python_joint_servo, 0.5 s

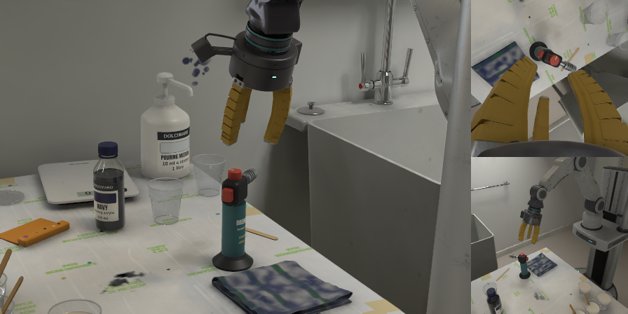R joints -2 31 94 36 98, 582 23 228, 34 1 -94, 94 -11 33, 51. Torso joints 508. Camera -402 509 555, 86 -41 -32, -42 -91 2
arm.servo_j([-0.043, 0.534, 1.632, 0.631, 1.719])
arm.gripper.move(0.051)
torso.move(0.508)

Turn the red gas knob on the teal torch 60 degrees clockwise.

arm.servo_j([-0.039, 0.912, 1.052, 1.118, 1.716])
arm.gripper.move(0.050)
